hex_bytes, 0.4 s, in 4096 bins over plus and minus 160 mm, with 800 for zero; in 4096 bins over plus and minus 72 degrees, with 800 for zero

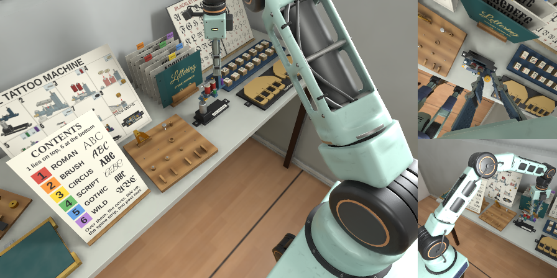R 1 500 737, 1 100 1, 3 -1 100, 24. Base. Camera 682, -4 76 65, 100 5 0

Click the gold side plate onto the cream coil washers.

7F77F97E27EF8052BCD38800800800
